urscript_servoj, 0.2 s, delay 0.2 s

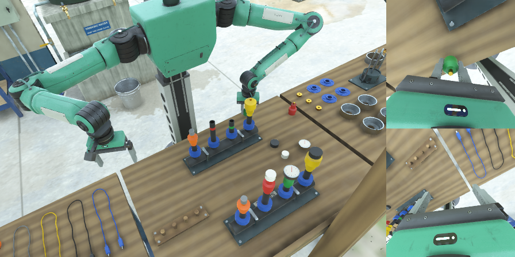R joints 80 79 -73 111 -89 96 -124, 490 -462 322, 1 1 -100, -41 -91 -1, 108. L joints 73 54 -122 133 48 -66 55, 312 226 44, -1 -1 -100, -59 -80 1, 35. Torso joints 777. Base. Camera 1093 -414 983, -64 26 -72, 48 87 -11
servoj([1.3934, 1.3833, -1.2766, 1.9441, -1.5566, 1.6837, -2.1572]) # right
rq_move(4) # right
servoj([1.2690, 0.9419, -2.1318, 2.3277, 0.8377, -1.1514, 0.9618]) # left
rq_move(174) # left
set_torso([0.777])
set_base([0.000, 0.000, 0.0000])

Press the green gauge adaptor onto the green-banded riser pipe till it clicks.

servoj([1.3940, 1.3831, -1.2762, 1.9437, -1.5562, 1.6846, -2.1574]) # right
servoj([1.5109, 0.9748, -2.0189, 2.4380, 1.1618, -1.2804, 0.9144]) # left
rq_move(196) # left
set_base([0.000, 0.000, -0.0002])
